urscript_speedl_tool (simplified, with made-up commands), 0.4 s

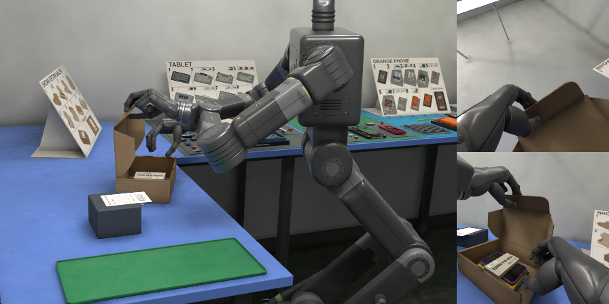R -190 528 1830, -23 73 -64, -89 -43 -17, 34, tips 15 22 124, 21 71 125, 4 71 125, -12 72 122, -27 74 109. L -265 383 1707, -89 46 -1, 46 89 2, 8, tips 16 -36 124, 25 -60 126, 5 -60 124, -10 -42 57, -22 -41 51. Base. Camera 623, 1 28 96, 100 -4 0

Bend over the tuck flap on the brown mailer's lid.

right: speedl(in_tool([0.000, 0.000, 0.000, 0.00, 0.00, 0.00]), a=5)
right: rq_move(128)
right: set_thumb([0.003, 0.001, 0.000])
right: set_index([0.000, 0.000, 0.000])
right: set_middle([0.000, 0.000, 0.000])
right: set_ring([0.000, 0.000, 0.000])
right: set_little([0.000, 0.000, 0.000])
left: speedl(in_tool([-0.002, -0.016, -0.082, -0.36, -0.01, 0.00]), a=5)
left: rq_move(186)
left: set_thumb([0.000, 0.018, 0.000])
left: set_index([-0.004, -0.009, -0.002])
left: set_middle([0.002, -0.022, 0.002])
left: set_ring([0.000, 0.002, 0.012])
left: set_little([0.003, 0.003, 0.017])
set_base([0.000, 0.000, 0.000])
